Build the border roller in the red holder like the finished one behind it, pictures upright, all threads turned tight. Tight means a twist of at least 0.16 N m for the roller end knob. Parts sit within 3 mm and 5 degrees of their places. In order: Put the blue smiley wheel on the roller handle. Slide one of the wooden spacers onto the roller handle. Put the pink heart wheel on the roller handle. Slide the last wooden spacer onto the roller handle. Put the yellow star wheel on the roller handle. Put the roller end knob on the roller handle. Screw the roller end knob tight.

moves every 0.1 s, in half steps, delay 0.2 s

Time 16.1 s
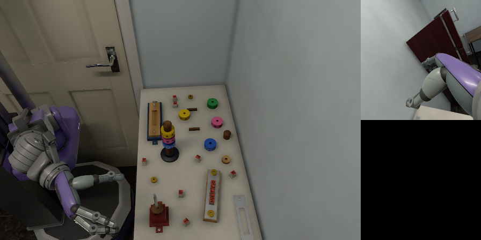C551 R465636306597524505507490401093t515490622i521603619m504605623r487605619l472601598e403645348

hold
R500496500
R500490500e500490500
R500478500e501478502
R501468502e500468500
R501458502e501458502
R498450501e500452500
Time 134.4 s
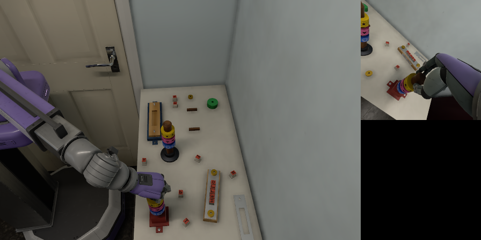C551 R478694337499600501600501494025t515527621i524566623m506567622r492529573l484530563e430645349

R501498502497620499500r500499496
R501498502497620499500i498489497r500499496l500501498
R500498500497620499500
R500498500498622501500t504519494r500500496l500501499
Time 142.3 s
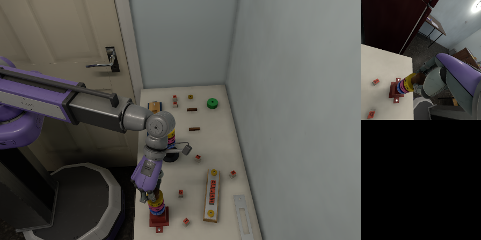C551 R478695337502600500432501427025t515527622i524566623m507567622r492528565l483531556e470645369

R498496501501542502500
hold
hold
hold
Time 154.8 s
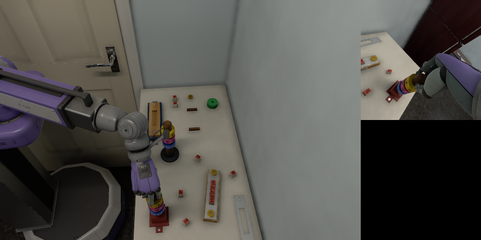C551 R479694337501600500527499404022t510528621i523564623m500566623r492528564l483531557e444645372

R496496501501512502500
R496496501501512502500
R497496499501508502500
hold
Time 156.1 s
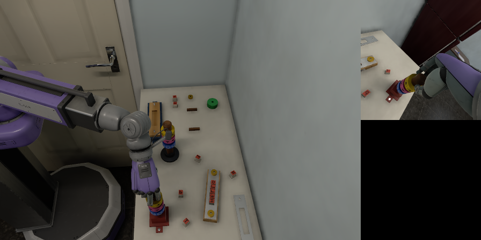C551 R478694337500600500521500402028t510525621i524567623m500569623r492528564l483531557e446645373

Rt504491500i500512500m503510500r499501506l500500508
Rt504491500i501513500m503511500l500499508
Rt503492501i501511501m504510500r499502509l500500505
Ri501505501m504506500
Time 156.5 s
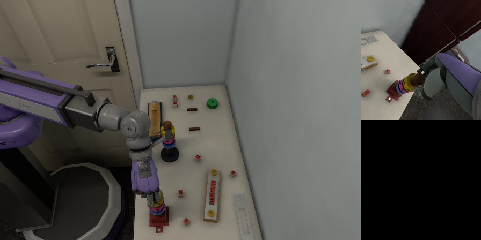C551 R478694337500600500521500402044t512518621i523576623m502577623r492529569l483531561e446645373

Ri500501500m503502500r500502504l500501502
Ri500498500m502499500r500501503l500502506
R498498501
R498496501
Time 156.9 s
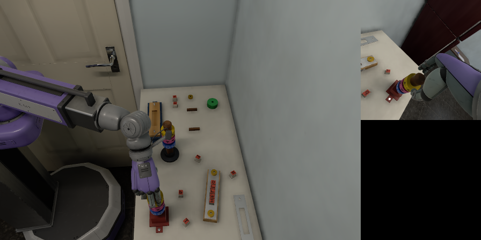C551 R478694337500600500521500402057t515512622i524583623m506584623r492531576l482531565e446645373

R498492501500502500500t500501500
R499478498500514500500l500500501
R498460497499528498500
R492438488499542491500
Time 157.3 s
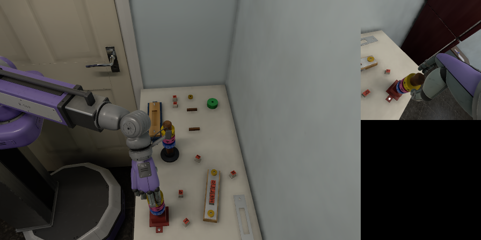C551 R478693337500600500519500402056t515512622i524582623m507583623r492531578l482532570e446643373

R483428478498548479500
R467432457496544465500
R454444442491536451500
R449452435488530446500
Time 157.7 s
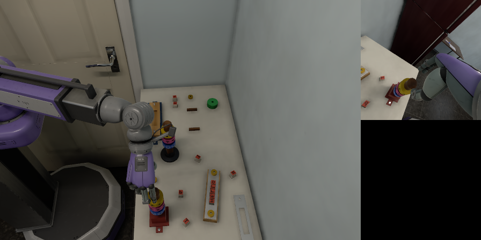C551 R476680332513599497488499401055t515513622i524582623m507583623r492531578l482532570e446634371

R454458439487526448500
R465468451489520459500
R475478466493514471500
R486488483497508485500
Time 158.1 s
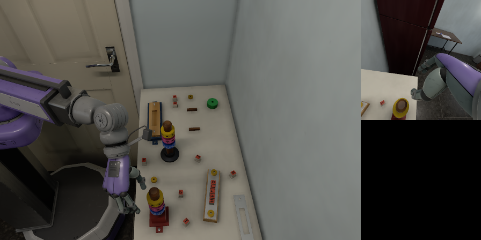C551 R468671320545588485469500405055t515513622i524582623m507583623r492531578l482532570e429632367

hold
R500498500499500498500
hold
hold
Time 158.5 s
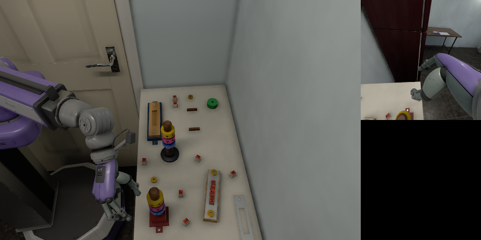C551 R467669317550585483466501406055t515513622i524582623m507583623r492531578l482532570e426633366

hold
hold
hold
hold
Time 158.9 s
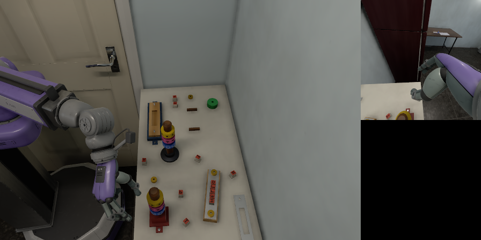C551 R467669318550585482466500406055t515513622i524582623m507583623r492531578l482532570e426633366

hold
hold
hold
hold
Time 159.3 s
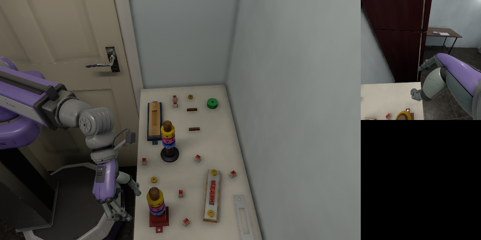C551 R467669318550585482466500406055t515513622i524582623m507583623r492531578l482532570e426633366

done
